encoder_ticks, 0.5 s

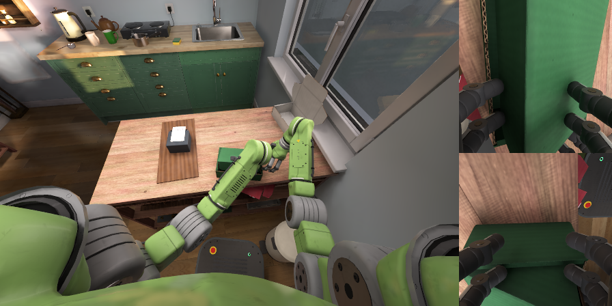R joints 4 -1 56 51 143 145 -57, 519 -143 869, -7 34 -94, -100 -4 6, 60, tips 19 -38 146, 18 38 147, -18 38 147, -18 -39 147. L joints -39 -13 60 65 126 117 -3, 495 -56 890, 39 1 -92, 92 2 39, 60, tips 18 38 146, 18 -39 147, -18 -39 146, -18 38 146. Torso joints 697. Base. Camera 100 5 1533, 57 5 -82, 9 -100 0
2091,2042,2685,2633,3679,3700,1405,60,19,-38,146,18,38,147,-18,38,147,-18,-39,147,1608,1906,2735,2792,3485,3378,2019,60,18,38,146,18,-39,147,-18,-39,146,-18,38,146,697,0,0,2048

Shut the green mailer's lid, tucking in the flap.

2087,2049,2679,2618,3672,3702,1402,60,19,-38,146,18,38,147,-18,38,146,-18,-37,148,1623,1926,2745,2755,3494,3424,1979,80,19,49,146,18,-45,146,-18,-44,146,-18,48,146,697,0,0,2048
